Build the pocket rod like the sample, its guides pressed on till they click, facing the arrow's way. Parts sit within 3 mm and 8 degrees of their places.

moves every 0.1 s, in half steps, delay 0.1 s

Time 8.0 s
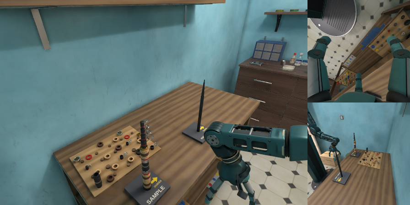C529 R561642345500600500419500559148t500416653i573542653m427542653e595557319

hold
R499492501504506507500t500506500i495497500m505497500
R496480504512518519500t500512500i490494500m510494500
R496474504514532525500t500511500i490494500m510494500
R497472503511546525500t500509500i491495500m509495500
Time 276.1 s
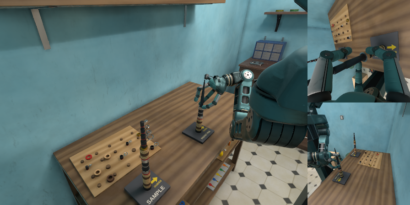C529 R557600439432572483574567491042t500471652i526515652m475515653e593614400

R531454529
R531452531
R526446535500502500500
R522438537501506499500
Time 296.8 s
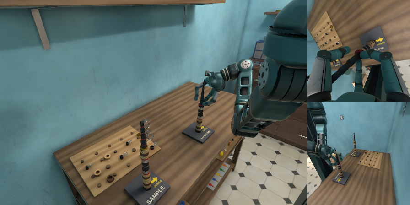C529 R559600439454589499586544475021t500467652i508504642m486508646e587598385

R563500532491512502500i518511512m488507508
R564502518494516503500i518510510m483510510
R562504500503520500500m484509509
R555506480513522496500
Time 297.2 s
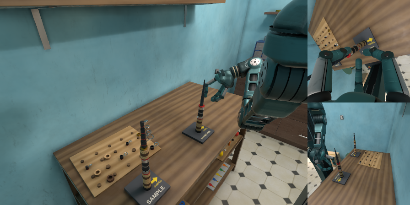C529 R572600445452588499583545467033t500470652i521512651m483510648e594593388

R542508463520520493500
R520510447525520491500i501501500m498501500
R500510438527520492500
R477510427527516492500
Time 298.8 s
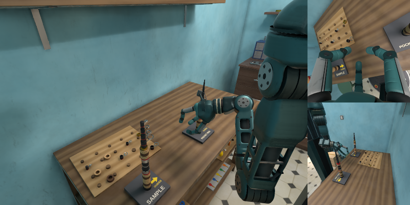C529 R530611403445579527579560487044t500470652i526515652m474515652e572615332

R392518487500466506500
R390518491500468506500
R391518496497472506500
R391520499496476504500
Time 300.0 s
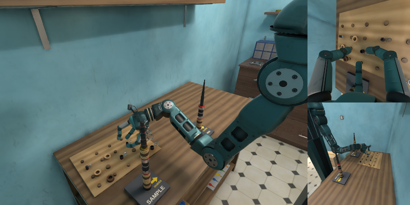C529 R457627398440579486576562522044t500470652i526515652m474515652e547607363

R431530495485492486500
R448526493485492486500
R465522491488494487500
R482510495
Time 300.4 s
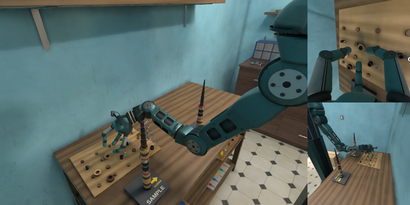C529 R445633396449582475580556521044t500470652i526515652m474515652e537600369

hold
R500498500500500500500
hold
hold
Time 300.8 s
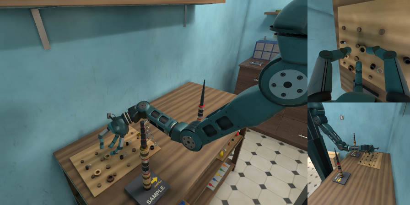C529 R443634395452583473582554520044t500470652i526515652m474515652e534598370

hold
hold
R492514497
R483526493
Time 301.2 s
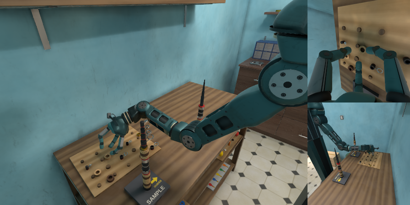C529 R442635395452583473582554520044t500470652i526515652m474515652e533598370

R481530493
R482530492
R485526492
R489518494
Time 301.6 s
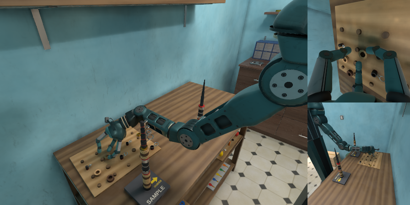C529 R439641394452583472582554520044t500470652i526515652m474515652e531596371

R494508497
hold
hold
R500506500t500505500i496498501m504497500
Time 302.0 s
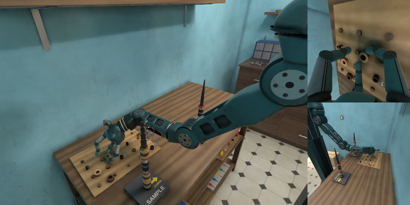C529 R437643393452583473581554520044t500470652i525515652m474515652e530595371

R500508500t500511500i492495501m509495500
R499508499500500500500t500509500i494497501m507496500
R499508499t500503499i497498499m505497498
Rt500501498i496498497m506496496
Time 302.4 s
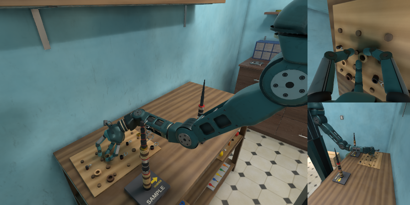C529 R437643393451583473581554521029t500479652i519511652m478513653e530595371

R500504497
R500498497
R501488499m506497498
R500478500
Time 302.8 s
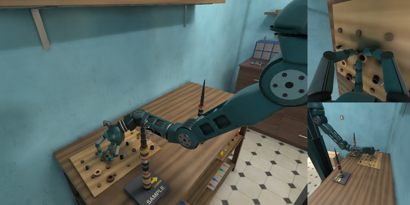C529 R437643393452583473582554521028t500479651i520511651m479512651e530596370

R501472501
R500472500
R500476500
R500486500
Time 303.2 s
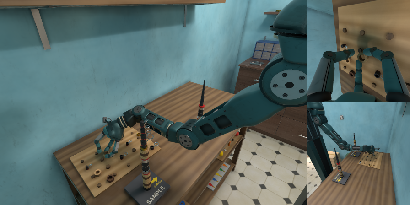C529 R437638393452583473582554521028t500479651i520511651m479512652e531596370

hold
hold
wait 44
R510482505
R521464508
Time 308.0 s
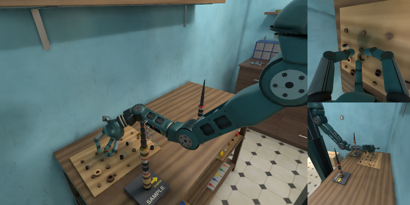C529 R437636393452583473582554521028t500479651i520511651m479512652e531596370

R536454513500502500500
R549448515500504500500
R561440523501506499500
R571436525503508500500
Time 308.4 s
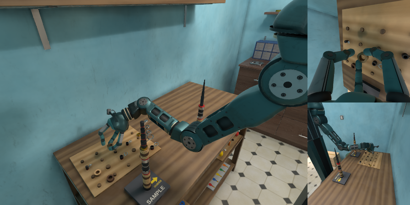C529 R445627396451583474582554519028t500479651i520511651m479512652e535599370

R578436530503512500500
R581438530501512499500
R583438530501512499500
R583440530501512499500
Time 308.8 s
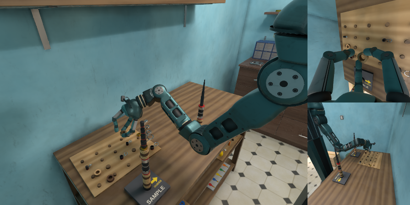C529 R463612403449584481583554513028t500479651i520511651m479512652e545603371

R582442531501512499500
R583442533501512499500
R586442533503512500500
R585442531503512500500
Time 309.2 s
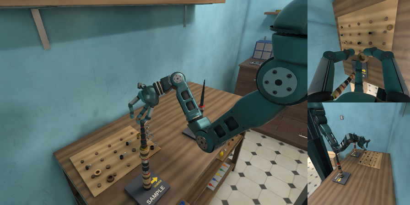C529 R482599409447584487584554506028t500479651i520511651m479512652e552603375

R585444531501512499500
R586446533501512499500
R585446534501512499500
R586446533503512497500
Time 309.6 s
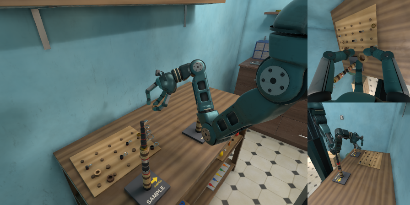C529 R498588416446584493584554499028t500479651i520511651m479512652e557601380

R586446533503512497500
R586448533501512499500
R589450533501512499500
R589450533501512499500
